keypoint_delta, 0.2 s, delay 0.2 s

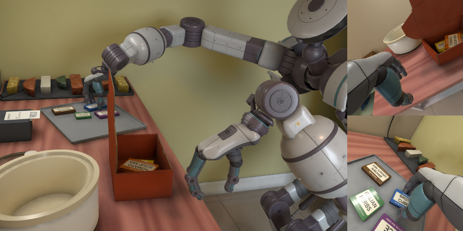R -302 588 1545, 0 100 0, -71 0 71, 45, tips 22 23 153, 30 88 154, 6 89 154. L 121 493 787, 0 100 0, 96 0 29, 58, tips 21 -19 153, 30 -97 154, 6 -97 155. Base. Camera 613, 2 37 93, 100 -5 0

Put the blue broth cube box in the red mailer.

R503462493491501513511501490t501509499i500495499m500499500 L499500500t500500500i500500500m500501499 B500500500
